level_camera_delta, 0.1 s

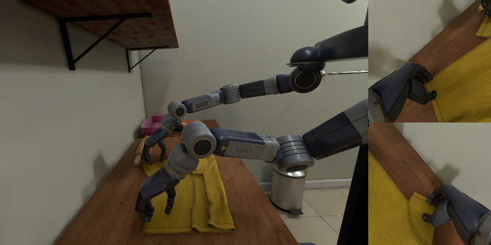R -140 347 665, 1 100 0, -95 0 -33, 30, tips 15 25 125, 21 69 125, 4 69 125, -12 70 121, -27 72 110. L -87 349 384, 1 100 0, 100 -1 -5, 30, tips 15 -25 124, 21 -69 125, 4 -69 125, -12 -70 122, -28 -72 109. Base. Camera 394, -1 27 96, 100 5 0

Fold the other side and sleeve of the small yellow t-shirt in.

R484507493501494501501t500500500i500500500m500500500r500500500l500500500 L490506495500500500501t500500500i500500500m500500500r500500500l500500500 B500500500
